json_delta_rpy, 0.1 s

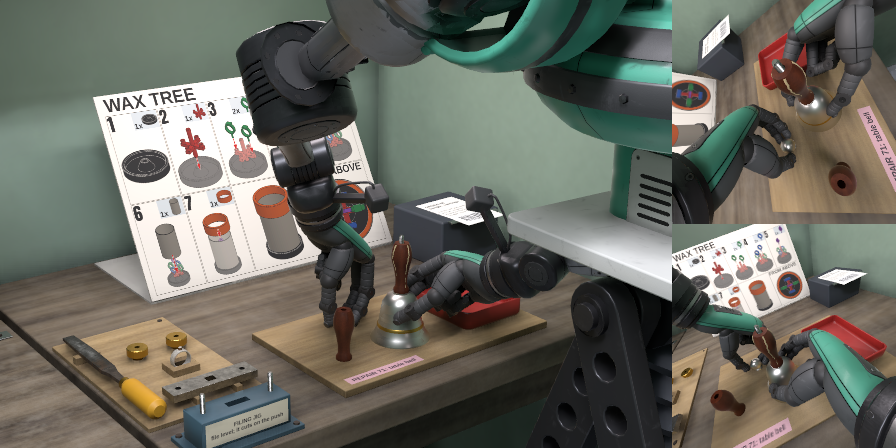R 452 -43 51, 46 65 -61, 82 -57 1, 42, tips 16 19 124, 25 74 125, 8 77 125, -10 43 56, -22 42 51. L 514 11 29, -8 23 -97, -33 91 25, 23, tips 15 -28 124, 23 -68 125, 6 -65 124, -10 -43 56, -22 -42 51. Base. Camera -596 724 602, 80 -51 -32, -54 -84 0

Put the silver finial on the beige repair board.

{"right": {"grip": 0.28}, "left": {"position": {"x": -0.1, "y": 0.0, "z": 10.9}, "rotation": {"roll": -0.6, "pitch": -0.2, "yaw": 0.5}, "grip": 0.40, "thumb": {"thumb_x": 0.0, "thumb_y": 1.0, "thumb_z": 0.0}, "middle": {"middle_x": 0.0, "middle_y": -1.0, "middle_z": 0.5}, "ring": {"ring_x": 0.5, "ring_y": 1.1, "ring_z": 1.7}, "little": {"little_x": 0.0, "little_y": 0.1, "little_z": 1.1}}}
